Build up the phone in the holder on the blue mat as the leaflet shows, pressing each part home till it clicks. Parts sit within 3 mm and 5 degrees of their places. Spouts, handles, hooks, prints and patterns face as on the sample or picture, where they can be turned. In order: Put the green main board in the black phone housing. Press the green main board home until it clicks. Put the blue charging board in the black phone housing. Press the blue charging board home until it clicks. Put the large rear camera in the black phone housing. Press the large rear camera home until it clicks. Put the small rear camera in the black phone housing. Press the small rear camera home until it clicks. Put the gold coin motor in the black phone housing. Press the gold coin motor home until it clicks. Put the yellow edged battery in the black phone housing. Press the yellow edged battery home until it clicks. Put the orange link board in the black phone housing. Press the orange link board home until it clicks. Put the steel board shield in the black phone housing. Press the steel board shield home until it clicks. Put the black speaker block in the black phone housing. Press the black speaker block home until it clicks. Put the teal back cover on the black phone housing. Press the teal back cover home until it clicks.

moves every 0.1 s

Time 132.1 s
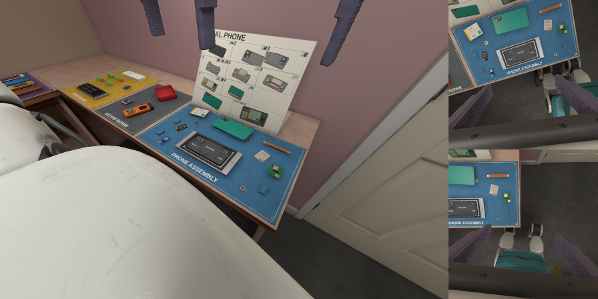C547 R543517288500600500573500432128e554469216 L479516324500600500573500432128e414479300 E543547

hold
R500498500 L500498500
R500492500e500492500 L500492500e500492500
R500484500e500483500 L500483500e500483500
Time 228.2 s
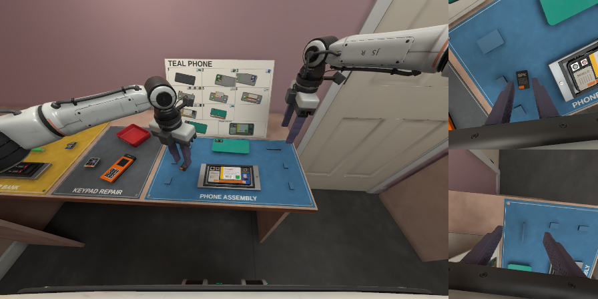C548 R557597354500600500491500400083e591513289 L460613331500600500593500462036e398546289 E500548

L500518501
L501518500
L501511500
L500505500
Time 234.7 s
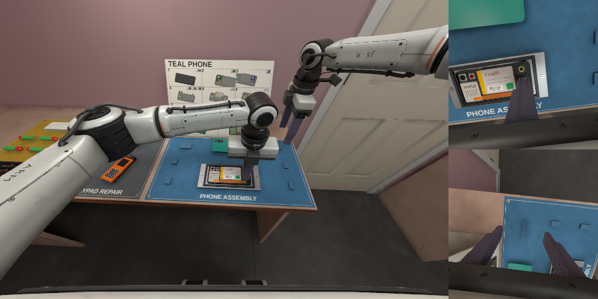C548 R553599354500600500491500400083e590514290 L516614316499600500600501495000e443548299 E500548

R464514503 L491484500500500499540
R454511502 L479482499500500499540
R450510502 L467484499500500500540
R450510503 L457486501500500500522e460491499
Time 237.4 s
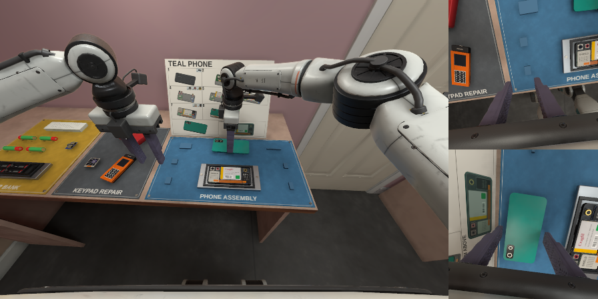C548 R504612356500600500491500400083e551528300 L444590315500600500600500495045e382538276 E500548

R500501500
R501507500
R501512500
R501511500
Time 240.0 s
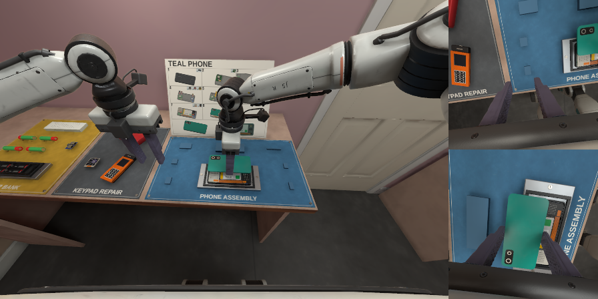C548 R502612328500600500495500400074e563513297 L444590315500600500600500495045e382538276 E500548

R500505498
R500502500
hold
hold
R499500494e499494498
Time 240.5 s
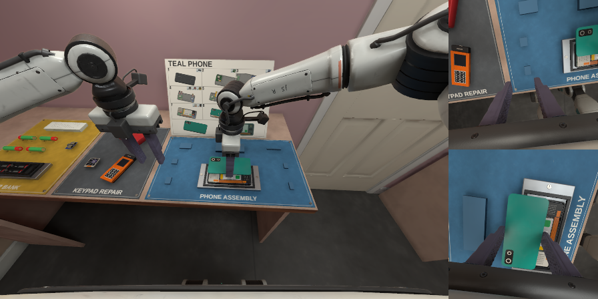C548 R503613328500600500495500400074e563514297 L444590315500600500600500495045e382538276 E500548

R499500488
R499500484500499500500
R500500483
R500500487
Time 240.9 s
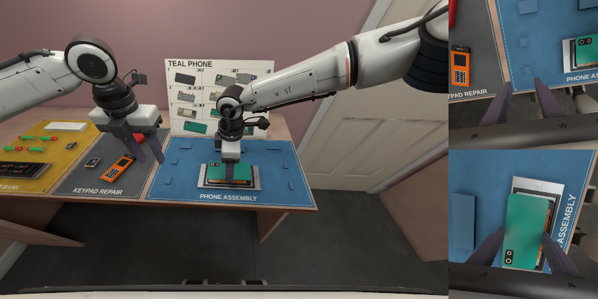C548 R502613322500600500496500400074e564511296 L444590315500600500600500495045e382538276 E500548

R500500491
R500501495
R500503499
hold
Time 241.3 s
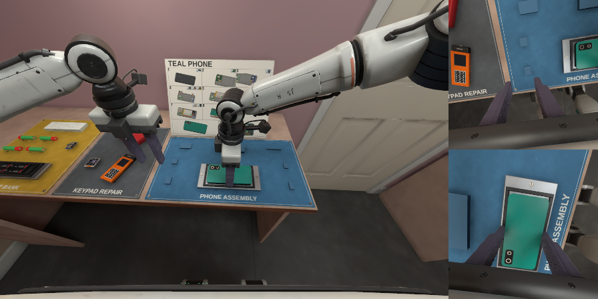C548 R502614319500600500496500400074e564511296 L444590315500600500600500495045e382538276 E500548

R500501500500500500510
R500500500500500500505
hold
hold
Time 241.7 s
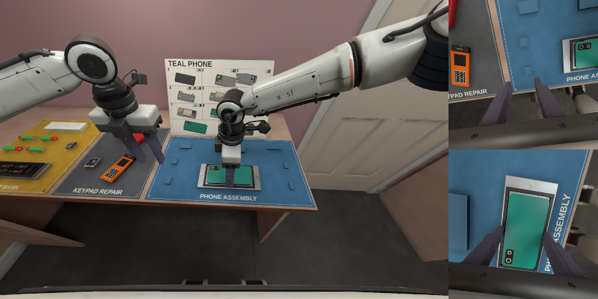C548 R502614319500600500496500400079e564511296 L444590315500600500600500495045e382538276 E500548

hold
R500496500
R500493500
R499494500
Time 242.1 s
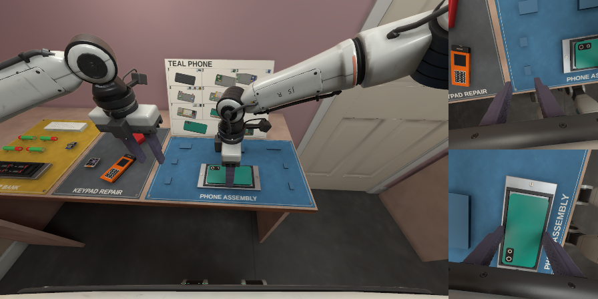C548 R502613319500600500496500400079e564510295 L444590315500600500600500495045e382538276 E500548

hold
hold
R500500500500500500460
hold
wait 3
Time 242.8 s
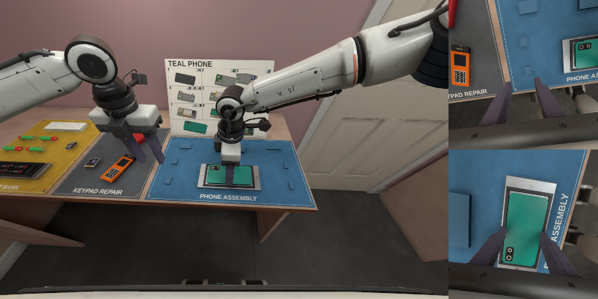C548 R502612319500600500496500400058e564510295 L444590315500600500600500495045e382538276 E500548

hold
hold
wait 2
R500503500
R500507500
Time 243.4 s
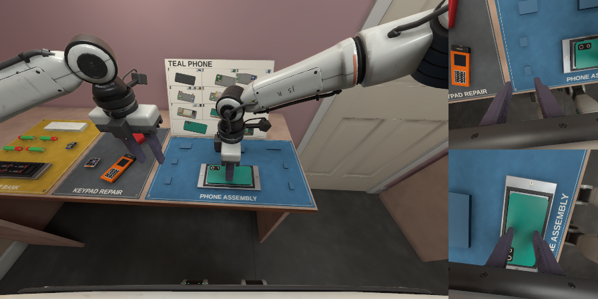C548 R502613319500600500496500400039e564510295 L444590315500600500600500495045e382538276 E500548

R500510500
R500511500
R501516500
R501519500
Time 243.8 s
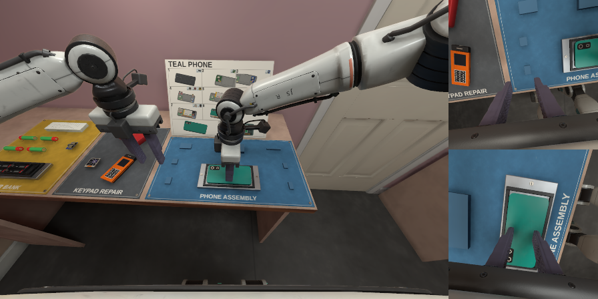C548 R502614320500600500496500400039e564511296 L444590316500600500600500495045e382538277 E500548

R501520500
hold
hold
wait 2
L499501504
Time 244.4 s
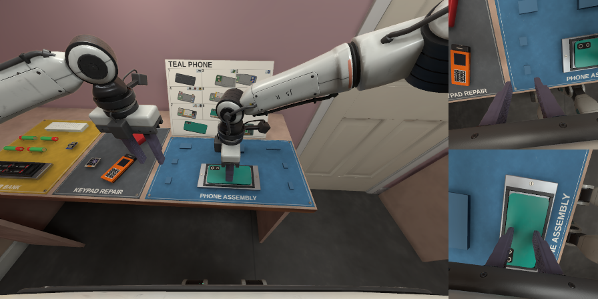C548 R502614320500600500496500400039e564511297 L444590316500600500600500495045e382538277 E500548

L499501505
hold
L500501503
hold
hold
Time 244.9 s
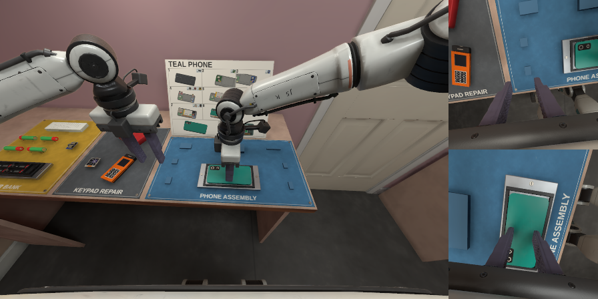C548 R502614320500600500496500400039e564511297 L444590316500600500600500495045e382538277 E500548

R500506500
R502493499500500500531
R508483497
R517475494
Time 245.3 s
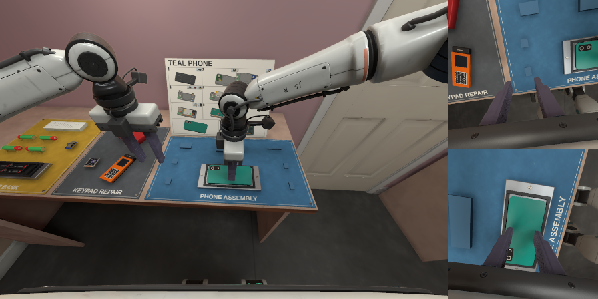C548 R505609318500600500496500400054e566509295 L444590316500600500600500495045e382538277 E500548

R531475490e530479486
R541477487e539479481
R546478485e544483477
R547478484
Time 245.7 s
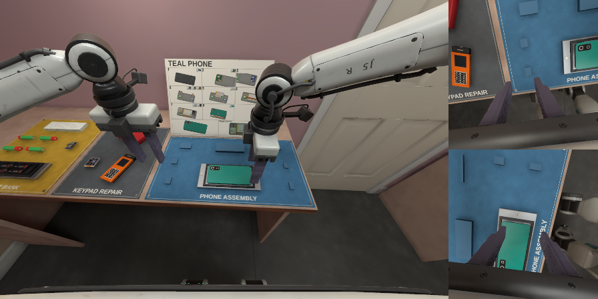C548 R522598313499600501496501400070e583500287 L444590316500600500600500495045e382538277 E500548

R545478485
R540478487
R530479490
R518482494
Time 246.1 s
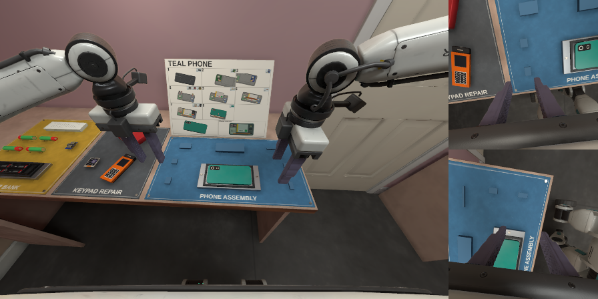C548 R538589308499600501496501400070e600497275 L444589316500600500600500495045e382538277 E500548

R508489498
hold
hold
hold
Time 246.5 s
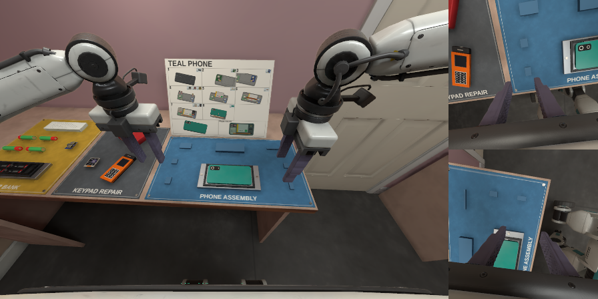C548 R539587307500600500496500400070e602497273 L444590316500600500600500495045e382538277 E500548

hold
hold
hold
hold
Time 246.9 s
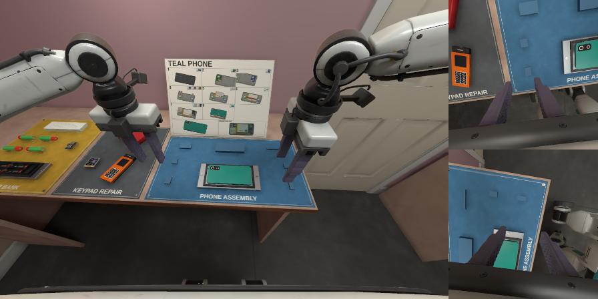C548 R539587308500600500496500400070e602497273 L444590316500600500600500495045e382538277 E500548

hold
hold
hold
hold
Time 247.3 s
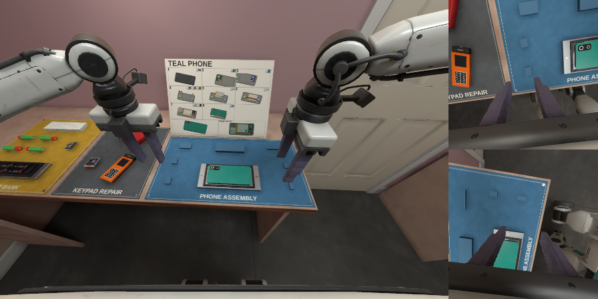C548 R539587308500600500496500400070e602497273 L444590316500600500600500495045e382538277 E500548

done
